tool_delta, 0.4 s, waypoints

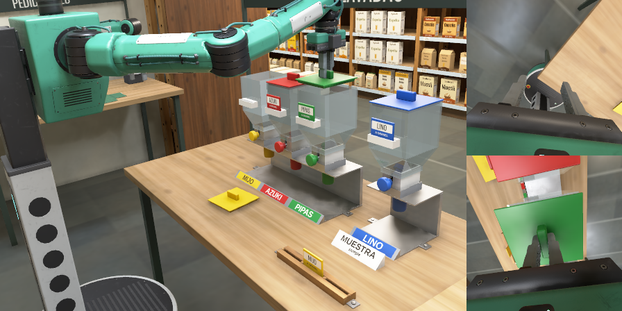R 254 273 1321, -1 100 1, 85 0 53, 13. L -438 349 1922, 0 100 1, 86 1 -50, 60. Base. Camera 710, -3 36 93, 100 8 0

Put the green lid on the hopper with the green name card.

R500506517500500500487 L501500500 B500500500
